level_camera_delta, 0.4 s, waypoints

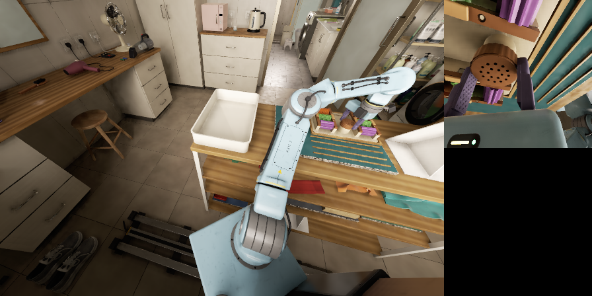R 581 421 504, 0 100 1, 29 0 -96, 55. Base. Camera 493, 0 75 66, 100 0 0

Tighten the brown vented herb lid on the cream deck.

R492500499500540500490 B500500500
